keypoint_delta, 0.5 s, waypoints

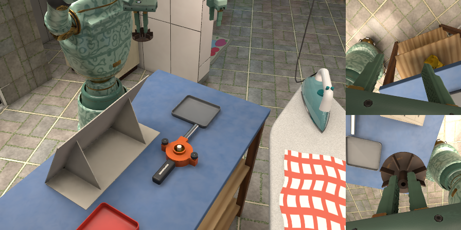R -110 520 1072, 1 100 -1, -99 1 13, 15. L 202 667 1462, 1 100 1, 39 0 -92, 60. Base. Camera 1722, 0 66 76, 100 0 0

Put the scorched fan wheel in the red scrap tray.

R500500501486500502515499498 L500500501 B493425580
